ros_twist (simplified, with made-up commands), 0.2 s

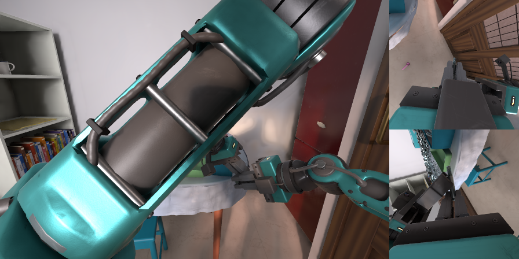R 450 288 129, -7 86 -50, 4 -50 -87, 10. L 487 301 137, 59 -36 -72, 8 -86 50, 10. Camera 101 71 401, 62 72 -29, 76 -65 0

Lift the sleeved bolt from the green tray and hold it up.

right_twist: {linear: {x: 0.000, y: 0.000, z: 0.000}, angular: {x: 0.00, y: 0.00, z: 0.00}}
right_gripper: {position: 0.007}
left_twist: {linear: {x: 0.000, y: 0.000, z: 0.000}, angular: {x: 0.00, y: -0.03, z: 0.00}}
left_gripper: {position: 0.007}
